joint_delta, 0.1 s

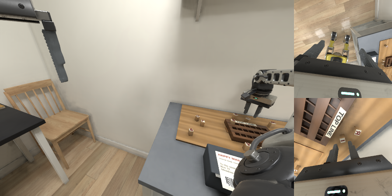R joints 27 111 -64 50 -59 70 -137, 138 -796 76, -3 -17 -98, 98 -20 0, 32. L joints 128 10 -76 77 -55 115 -100, 341 5 356, 0 0 -100, 0 -100 0, 110. Torso joints 312. Base. Camera 112 -57 397, 71 -56 -43, -62 -78 0

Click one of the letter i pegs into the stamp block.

R507486474505505475504500 B500500500
